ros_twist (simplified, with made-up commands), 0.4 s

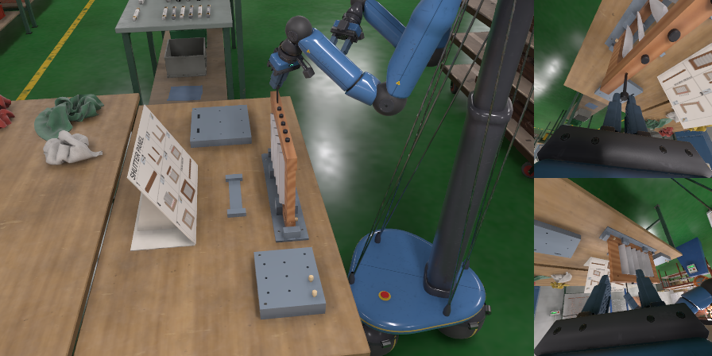R 403 -164 341, 25 69 -68, -94 34 0, 45. L 532 134 348, 38 -28 -88, 59 81 0, 12. Base. Camera 121 1463 982, 26 -77 -59, -95 -31 -2

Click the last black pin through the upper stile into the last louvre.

right_twist: {linear: {x: 0.000, y: 0.000, z: 0.000}, angular: {x: 0.00, y: 0.00, z: 0.00}}
right_gripper: {position: 0.045}
left_twist: {linear: {x: 0.001, y: 0.001, z: -0.025}, angular: {x: 0.02, y: 0.01, z: 0.00}}
left_gripper: {position: 0.000}
cmd_vel: {linear: {x: 0.000, y: 0.000}, angular: {z: 0.000}}
